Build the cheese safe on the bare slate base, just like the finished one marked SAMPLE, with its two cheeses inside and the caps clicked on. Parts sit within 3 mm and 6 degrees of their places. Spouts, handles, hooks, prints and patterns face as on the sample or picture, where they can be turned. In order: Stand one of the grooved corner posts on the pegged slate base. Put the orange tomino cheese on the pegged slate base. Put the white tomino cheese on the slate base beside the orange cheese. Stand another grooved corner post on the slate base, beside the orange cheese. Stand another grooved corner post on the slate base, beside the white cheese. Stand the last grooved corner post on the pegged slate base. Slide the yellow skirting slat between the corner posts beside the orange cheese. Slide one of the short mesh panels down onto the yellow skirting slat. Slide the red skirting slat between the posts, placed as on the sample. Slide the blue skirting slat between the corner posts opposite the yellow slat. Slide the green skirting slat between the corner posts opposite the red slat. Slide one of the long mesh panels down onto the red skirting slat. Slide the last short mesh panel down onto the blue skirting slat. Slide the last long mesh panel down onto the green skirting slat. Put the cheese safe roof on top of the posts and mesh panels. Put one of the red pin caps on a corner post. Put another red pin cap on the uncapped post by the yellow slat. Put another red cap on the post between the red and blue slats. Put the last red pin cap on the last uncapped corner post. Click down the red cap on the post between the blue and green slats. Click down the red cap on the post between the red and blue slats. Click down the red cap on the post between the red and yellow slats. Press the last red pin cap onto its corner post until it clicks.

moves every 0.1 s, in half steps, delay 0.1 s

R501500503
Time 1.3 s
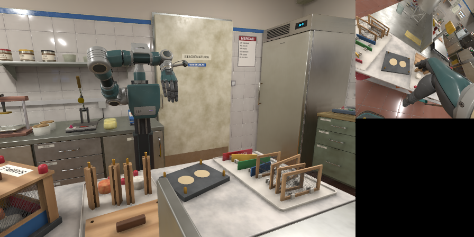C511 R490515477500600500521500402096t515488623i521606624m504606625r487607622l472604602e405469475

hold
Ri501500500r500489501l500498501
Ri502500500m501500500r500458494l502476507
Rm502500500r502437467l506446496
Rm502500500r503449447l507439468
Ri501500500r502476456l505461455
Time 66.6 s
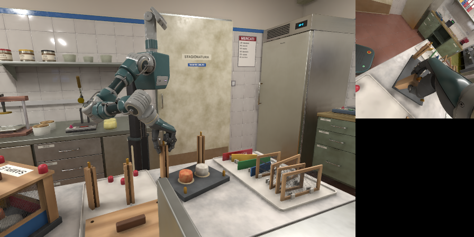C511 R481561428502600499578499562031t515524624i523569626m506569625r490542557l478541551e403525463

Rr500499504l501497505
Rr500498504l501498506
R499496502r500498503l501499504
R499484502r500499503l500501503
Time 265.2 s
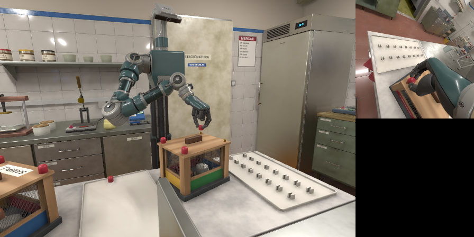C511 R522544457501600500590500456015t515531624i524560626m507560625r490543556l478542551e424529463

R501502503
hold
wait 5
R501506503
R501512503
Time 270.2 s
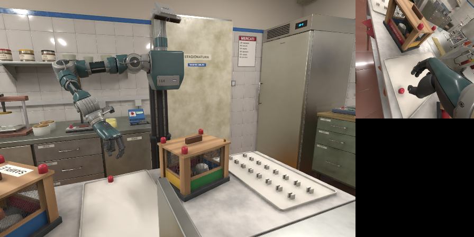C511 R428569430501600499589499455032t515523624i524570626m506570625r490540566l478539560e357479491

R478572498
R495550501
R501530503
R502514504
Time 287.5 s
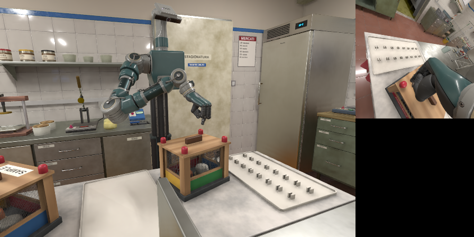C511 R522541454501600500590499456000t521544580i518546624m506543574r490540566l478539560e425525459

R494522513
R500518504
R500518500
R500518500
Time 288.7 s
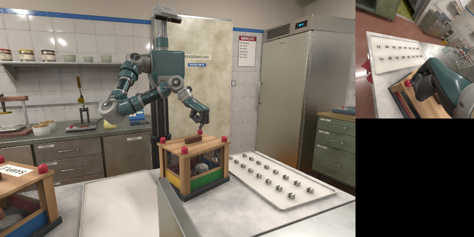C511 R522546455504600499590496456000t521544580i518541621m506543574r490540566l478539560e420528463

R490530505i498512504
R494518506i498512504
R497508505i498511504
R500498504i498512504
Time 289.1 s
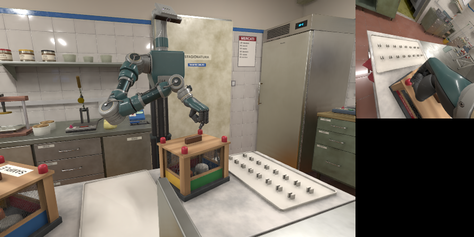C511 R521546456502600500590499456000t521544580i518546623m506543574r490540566l478539560e421528462

R504490505
R504482505
R504476505i500496499
R501484505i501495499
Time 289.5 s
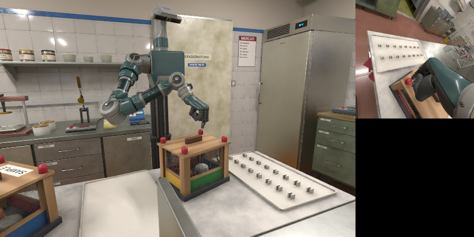C511 R521543456501600501590500456000t521544580i516556627m506543574r490540566l478539560e422527461

Ri501494498
Ri501495499
hold
R502498501i500497499
R497488498i500499500
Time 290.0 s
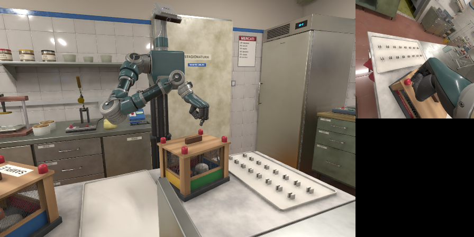C511 R521542456501600500590500456000t521544580i517549625m506543574r490540566l478539560e423527460

R488480493
R467482480
R448488466
R428494452
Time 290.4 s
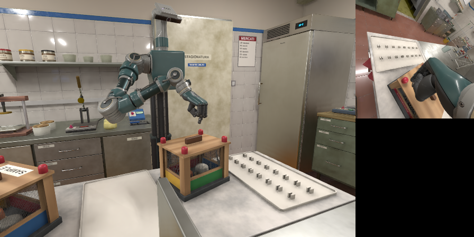C511 R517539454501600500590500456000t521544580i517548625m506543574r490540566l478539560e420525459

R417498445
R413500443
R413504443
R418508443
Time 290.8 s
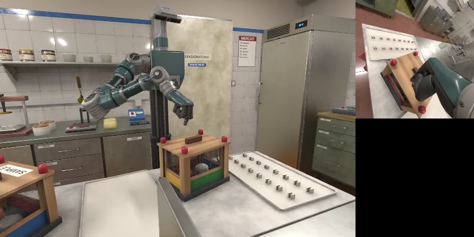C511 R500538442501600500590500456000t521544580i517548625m506543574r490540566l478539560e401519462

R423512446
R435516456
R451518468
R474520484
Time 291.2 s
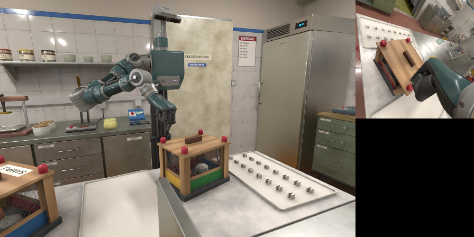C511 R483541430501600500590500456000t521544580i517548625m506543574r490540566l478539560e386512467

R492520498
R499520502
R499518502
R499518502
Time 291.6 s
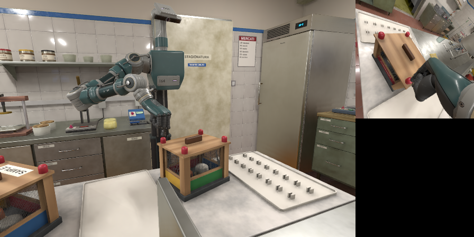C511 R480545428501600500590500456000t521544580i517548625m506543574r490540566l478539560e384512470

R496522502
R493530503
R492536502i499504501
R489544503i499505502
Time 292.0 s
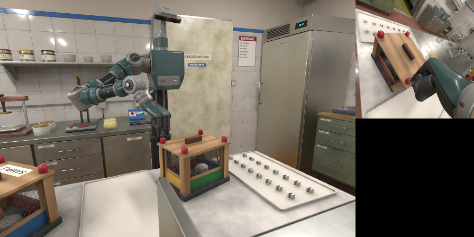C511 R480546427502600499590498456000t521544580i518544623m506543574r490540566l478539560e383512471

R486550503
R485552502i498509503
R485550502i498510504
R488542504i498511504
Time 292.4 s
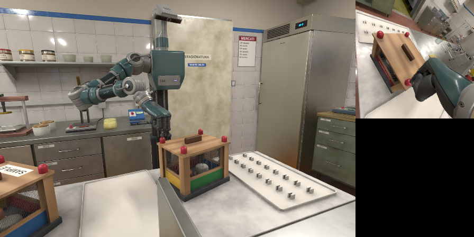C511 R480546427504600499590496456000t521544580i518542622m506543574r490540566l478539560e383512471

R490530505i498512504
R494520506i498512504
R500510504
R504500505i498509502
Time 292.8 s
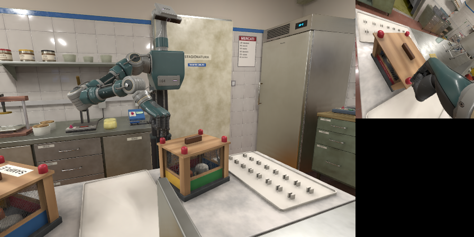C511 R479546427502600500590498456000t521544580i517547624m506543574r490540566l478539560e383512471

R507492504
R507482504
R506476506i500499500
R503482507i500498499
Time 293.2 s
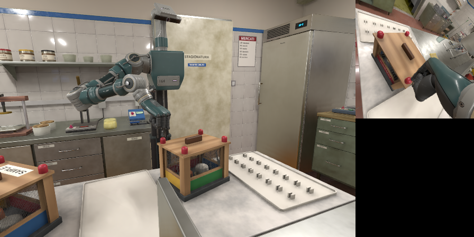C511 R479544427501600501590500456000t521544580i517551625m506543574r490540566l478539560e384512470

Ri500497499
hold
Ri500498500
Ri500499500
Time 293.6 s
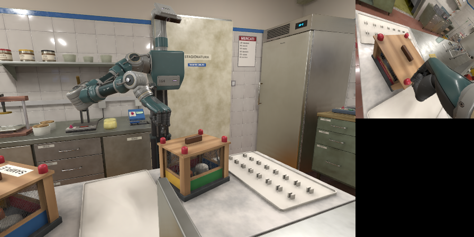C511 R480542428501600500590500456000t521544580i517548625m506543574r490540566l478539560e384511469

R507494497
R512490488
R523492474
R533494457
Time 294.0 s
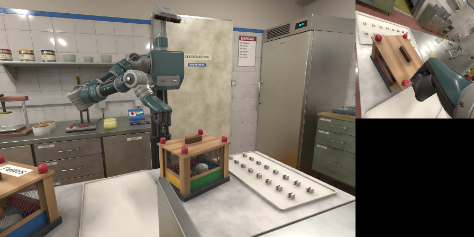C511 R481541426500600500590500456000t521544580i517547624m506543574r490540566l478539560e385511468

R546496439
R554496425
R558498423
R555502428
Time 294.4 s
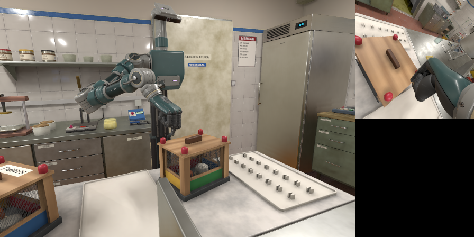C511 R491540411500600501590500456000t521544580i517547624m506543574r490540566l478539560e398513460

R544508443
R532514459
R518518478
R506520494
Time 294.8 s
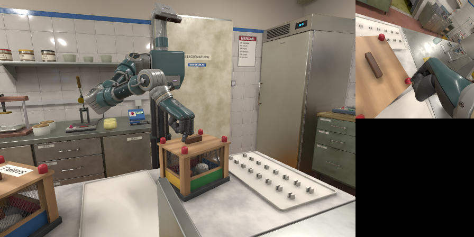C511 R500542399500600501590500456000t521544580i517547624m506543574r490540566l478539560e411513453

R499520502
R498516503
R498516503
R495524501
